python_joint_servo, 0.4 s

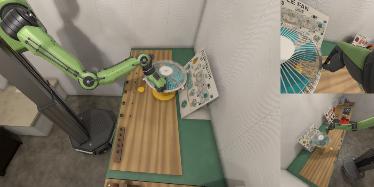R joints 24 34 74 -82 63, 538 -513 212, 2 2 -100, 31 -95 -1, 0, tips 16 37 125, 16 58 125, 7 45 63, -10 43 56. Torso joints 929. Base. Camera 190 -933 887, 28 54 -79, 84 -53 -7
arm.servo_j([0.420, 0.601, 1.296, -1.439, 1.093])
arm.gripper.move(0.000)
arm.move_thumb(0.016, 0.037, 0.125)
arm.move_index(0.016, 0.058, 0.125)
arm.move_middle(0.007, 0.045, 0.063)
arm.move_ring(-0.010, 0.043, 0.056)
torso.move(0.929)
base.move(0.000, 0.000, 0.000)

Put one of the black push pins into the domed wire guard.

arm.servo_j([0.422, 0.596, 1.274, -1.420, 1.087])
arm.move_thumb(0.019, 0.065, 0.113)
arm.move_index(0.022, 0.031, 0.111)
arm.move_middle(0.007, 0.044, 0.063)
